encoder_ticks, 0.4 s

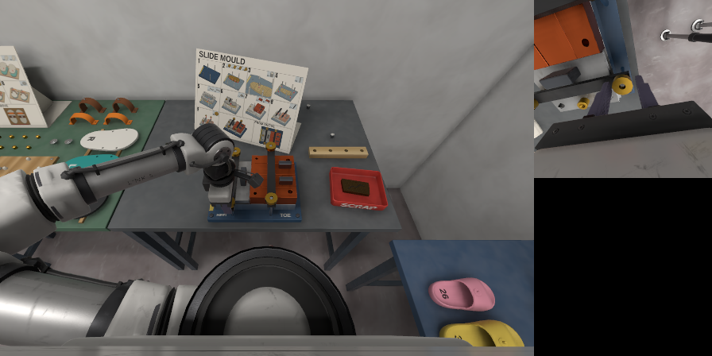R joints -89 105 95 140 -96 -76 -139, 535 107 83, 1 1 -100, -100 1 -1, 43. Torso joints 642. Base. Head 0 54. Camera 243 0 604, 58 0 -81, 0 -100 0
1033,3242,3126,3642,961,1186,466,43,642,0,0,2048,2049,2666

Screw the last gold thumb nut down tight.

1036,3250,3130,3642,957,1193,325,0,643,0,0,2048,2047,2666
